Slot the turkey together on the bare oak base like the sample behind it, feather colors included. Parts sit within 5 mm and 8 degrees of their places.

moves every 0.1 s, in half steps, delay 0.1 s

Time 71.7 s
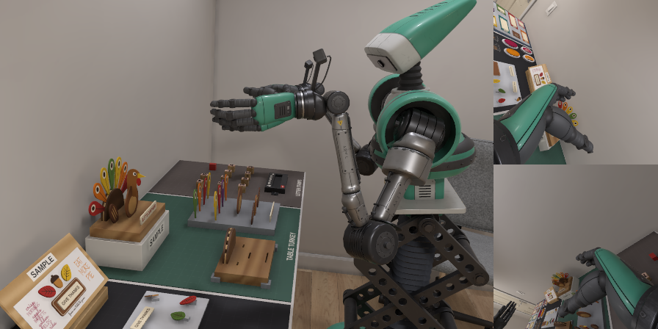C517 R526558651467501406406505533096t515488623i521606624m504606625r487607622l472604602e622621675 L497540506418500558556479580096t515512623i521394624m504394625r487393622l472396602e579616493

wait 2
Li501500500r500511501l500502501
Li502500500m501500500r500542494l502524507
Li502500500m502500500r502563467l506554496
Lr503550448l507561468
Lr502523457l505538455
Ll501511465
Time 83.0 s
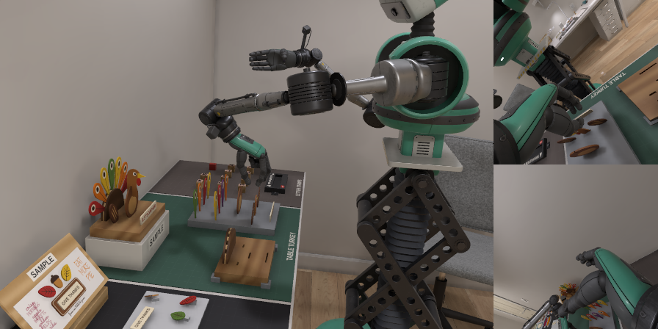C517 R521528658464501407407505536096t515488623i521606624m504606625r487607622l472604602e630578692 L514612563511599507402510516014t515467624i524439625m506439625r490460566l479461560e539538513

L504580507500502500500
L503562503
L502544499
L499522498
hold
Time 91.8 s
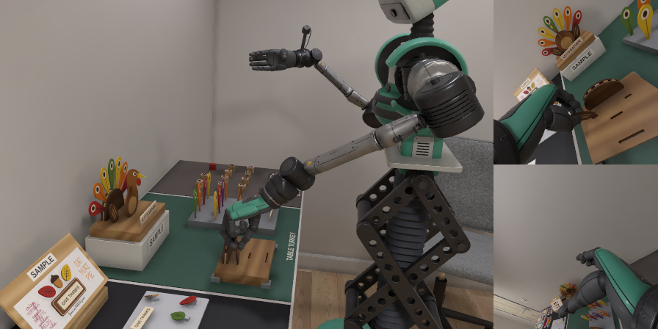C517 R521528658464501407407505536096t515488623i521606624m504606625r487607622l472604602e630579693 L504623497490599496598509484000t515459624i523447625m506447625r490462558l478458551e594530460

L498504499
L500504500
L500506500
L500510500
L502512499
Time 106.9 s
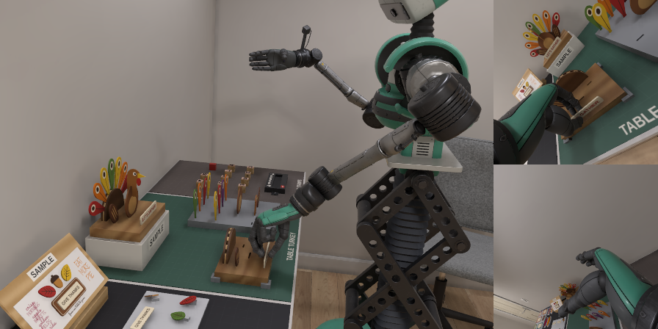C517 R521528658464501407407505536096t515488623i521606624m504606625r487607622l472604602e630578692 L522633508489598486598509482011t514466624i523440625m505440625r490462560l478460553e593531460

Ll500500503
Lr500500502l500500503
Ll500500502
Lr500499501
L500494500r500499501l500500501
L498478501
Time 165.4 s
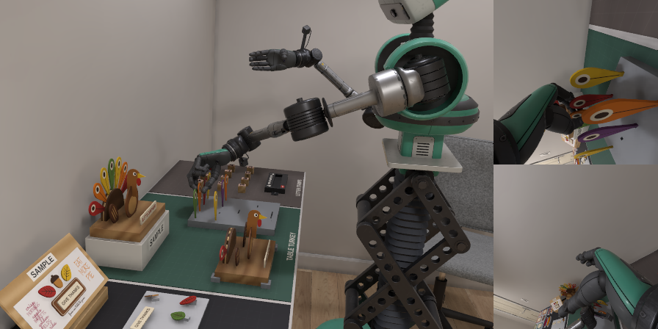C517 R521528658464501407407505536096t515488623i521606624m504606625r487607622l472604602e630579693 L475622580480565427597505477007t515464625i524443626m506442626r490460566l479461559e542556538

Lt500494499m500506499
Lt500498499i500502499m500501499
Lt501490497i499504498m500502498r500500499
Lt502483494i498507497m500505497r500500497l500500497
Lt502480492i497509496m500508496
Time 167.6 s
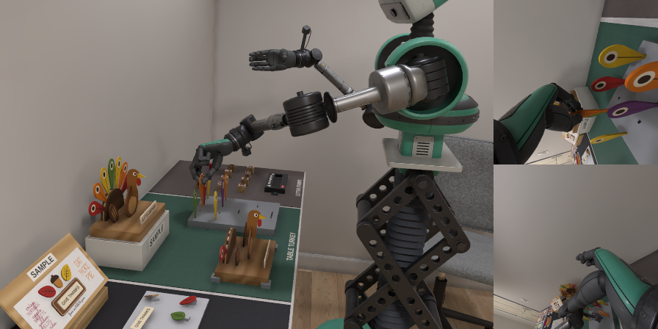C517 R521528658464501407407505535096t515488623i521606624m504606625r487607622l472604602e630578692 L477611568481571432597505478000t515459624i524447625m506446625r490458556l478458551e541549515

L521484394524498495500e536474377
L521486396524500495500e548470381
L521488396525500495500e562470386
L521488394528498496500e573470393
L521488394528498496500
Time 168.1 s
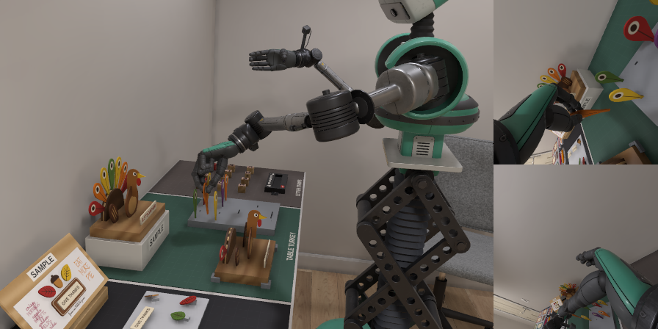C517 R521528658464501407407505535096t515488623i521606624m504606625r487607622l472604602e630578692 L483607541484585451598506479000t515459624i524447625m506446625r490458556l478458551e556542483

L521488394528498496500
L521486394528498496500
L521488394526500496500
L521488394526500496500
L521488394524498495500
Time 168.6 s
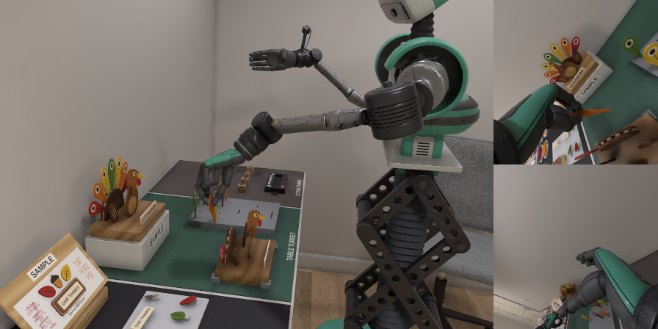C517 R521528658465501407407505535096t515488623i521606624m504606625r487607622l472604602e630578692 L488605513488596474598508482000t515459624i524447625m506446625r490458556l478459551e581533464

L519490401520498496500
L518494411516500499500
L519502430514500498500
L518512447510500497500
L512516471506500498500
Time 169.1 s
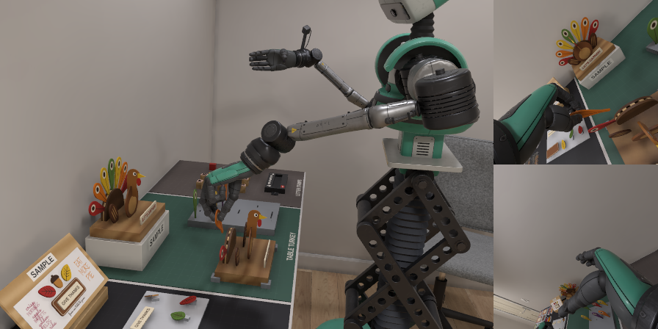C517 R521528658464501407407505535096t515488623i521606624m504606625r487607622l472604602e630578692 L493604490491599490598508484000t515459624i524447625m506446625r490458556l478459551e596527459

L508516493
L504512507
L500506506
hold
hold
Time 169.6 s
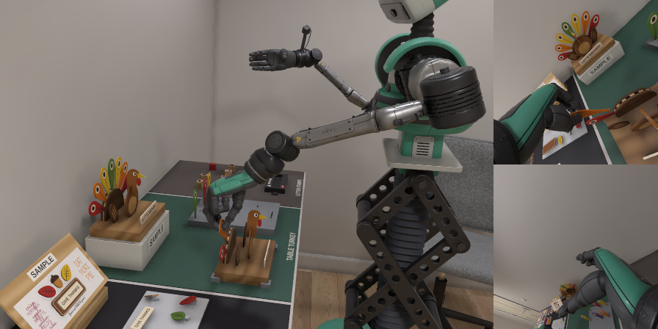C517 R521528658464501407407505536096t515488623i521606624m504606625r487607622l472604602e630578692 L494607489491599491598508484000t515459624i524447625m506446625r490458556l478459551e596527459

hold
Lr500502501
hold
hold
Lr500502501
hold
Lr500502501
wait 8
L502502501
L503504503502498501500
L503506503502496501500
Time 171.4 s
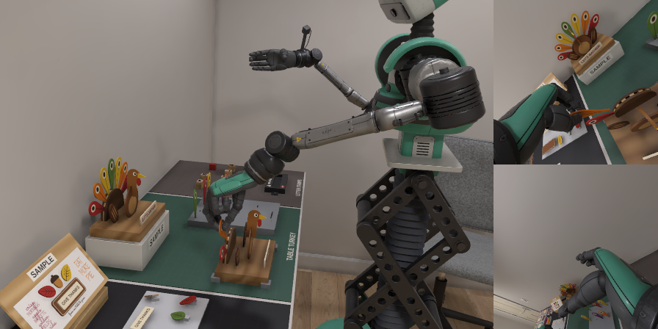C517 R521528658464501407407505536096t515488623i521606624m504606625r487607622l472604602e630578692 L495607489491599492598508485000t515459624i524447625m506446625r490462558l478459551e596527459

L503506503502496499500
L504506505502496499500
L502506506
L502506506502498499500
L501504504
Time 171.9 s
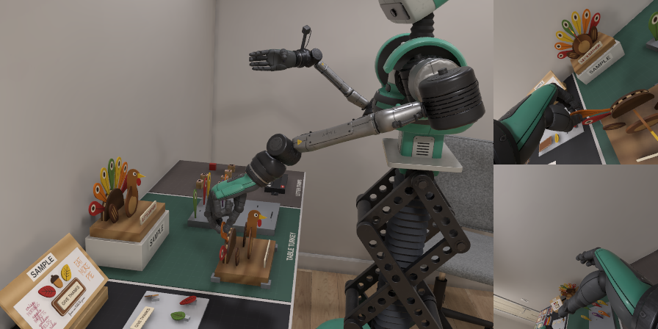C517 R521528658464501407407505536096t515488623i521606624m504606625r487607622l472604602e630578692 L495609490491599494599508488000t515459624i524447625m506446625r490462558l478459551e595527460

L501504502
L501504504
hold
L501502504
L501504504
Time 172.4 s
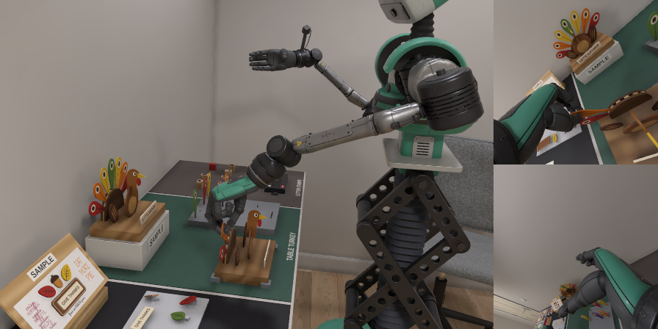C517 R521528658464501407407505536096t515488623i521606624m504606625r487607622l472604602e630578692 L496610491491599494599508488000t515459624i524447625m506446625r490462558l478459551e595527460

L501504504
L502506506
L500508508
L500508508
L502508508
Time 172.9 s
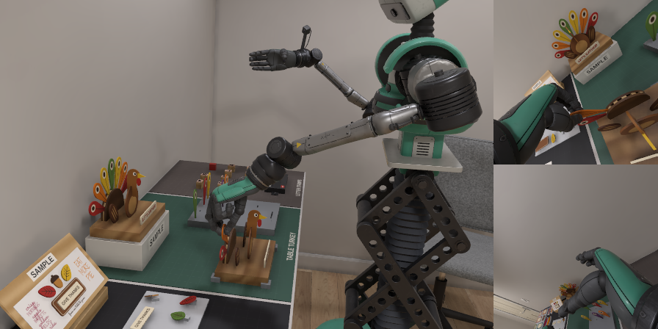C517 R521528658464501407407505536096t515488623i521606624m504606625r487607622l472604602e630578692 L496612493491599494599508488000t515459624i524447625m506446625r490462558l478459551e594528460

L503508510
L503508510
L500508508
L500508508
L502506506
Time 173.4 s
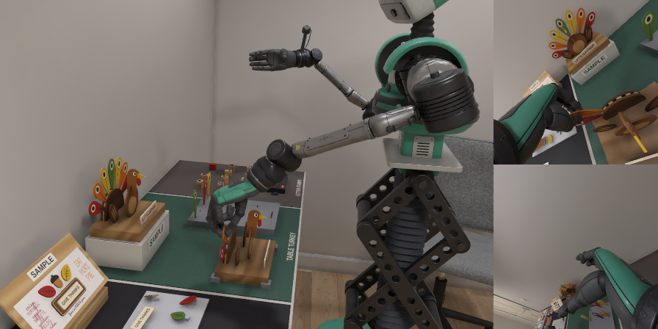C517 R521528658464501407407505536096t515488623i521606624m504606625r487607622l472604602e630578692 L496614495491599494599508488000t515459624i524447625m506446625r490462558l478459551e593529460

L501504504
hold
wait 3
Lt502490497i499506498m500504498
Lt500499500i500501500m500501500
Lt500501500i500499500m500499500
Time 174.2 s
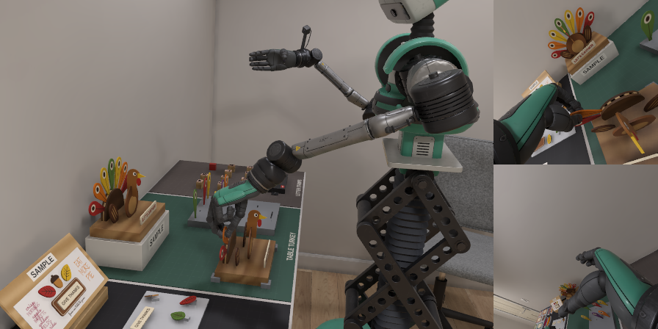C517 R521528658464501407407505536096t515488623i521606624m504606625r487607622l472604602e630578692 L496614495491599494599508488000t514460625i524447626m506446625r490462558l478459551e592529460

Lt500501500i500498500m500498500
Lt500502500i500498500m500498500
Lt500502500i500497500m500497500
Lt501506500i500494500m500495500r500500502l500501502
Lr500499505l500502505
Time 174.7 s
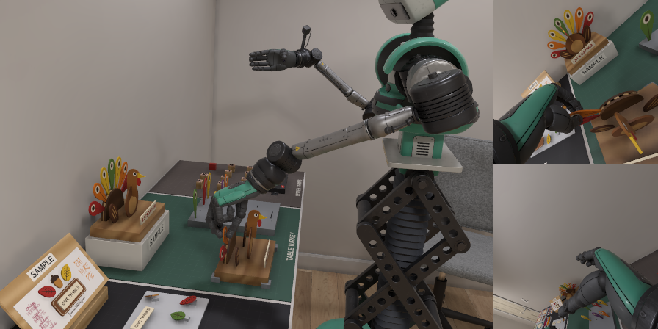C517 R521528658464501407407505536096t515488623i521606624m504606625r487607622l472604602e630578692 L496615495492599494599508488007t514464625i524442626m506441625r490462558l478459552e592529460

Lr500499504l500501504
hold
Lr500500502l500500502
Lr500500502
hold
Lr500499501l501500502
Lr500499501
Lr500499501
L500492500r500499501l500501501
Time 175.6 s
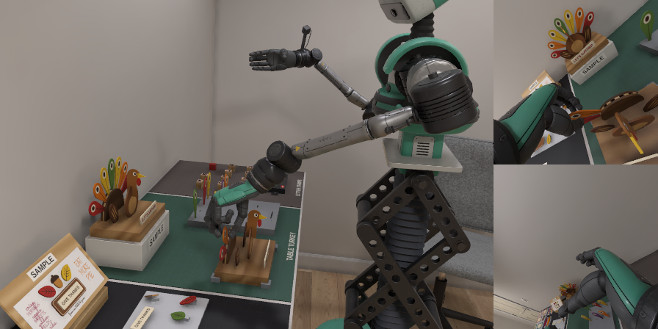C517 R521528658464501407407505536096t515488623i521606624m504606625r487607622l472604602e630578692 L496614495491599494599508488014t515468625i524439626m506439625r490461565l479460558e592529460

L501478498
L502460499498500501500
L502446506496500501500
L498446530492500500500
L491464567483500499500
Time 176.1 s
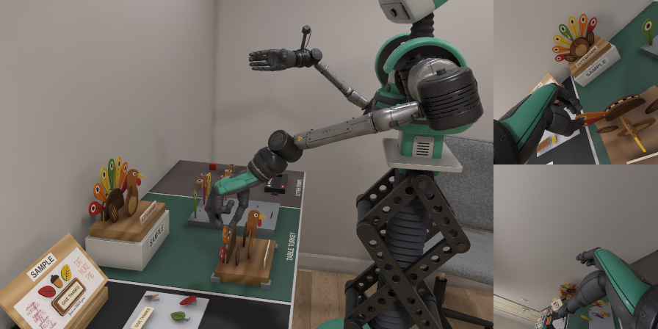C517 R521528658464501407407505535096t515488623i521606624m504606625r487607622l472604602e630578692 L497605496491599492599508488014t515468625i524439626m506439625r490460566l478461559e595527460

L485484598475502499500
L482496610469504501500
L482502610465504502500e397536545
L486504608463502503500e390534560
L487504604464502504500e391534576
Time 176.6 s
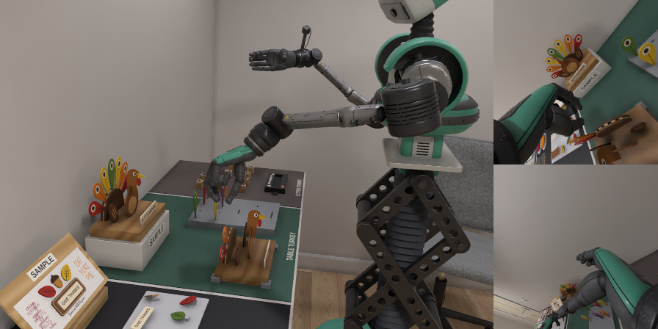C517 R521528658464501407407505536096t515488623i521606624m504606625r487607622l472604602e630579692 L493602521489594466598505484014t515468625i524439626m506439625r490460566l478461559e571536470

L489508603463502503500e397534589
L487508604463502503500e404534604
L486508606464504504500e413532615
L486512602468504503500e430528617
L488514593474504504500e448524612
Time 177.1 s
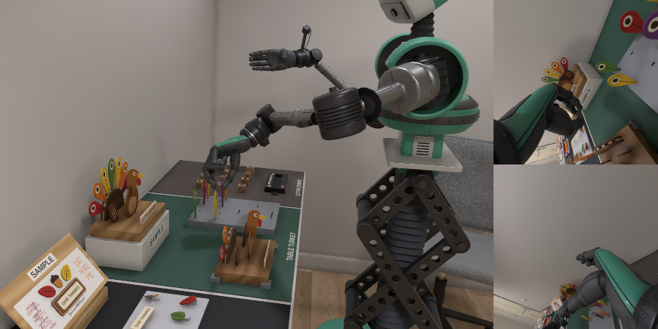C517 R521528658464501407407505536096t515488623i521606624m504606625r487607622l472604602e630579692 L489604548485577438598503480014t515468625i524439626m506439625r490460566l478461559e546544498

L492518579480502502500
L495522560484502503500
L495524541490502501500
L496522522494502502500
L498518509
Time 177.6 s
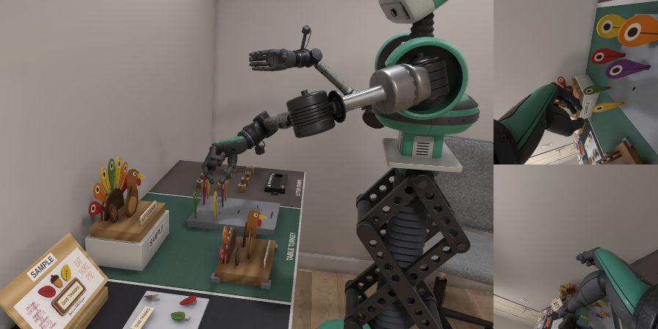C517 R521528658464501407407505536096t515488623i521606624m504606625r487607622l472604602e630578692 L487609565483566427598501478014t515468625i524439626m506439625r490460566l478461559e541549516

hold
L502502499500500500500
hold
hold
hold
L501514498501500504500
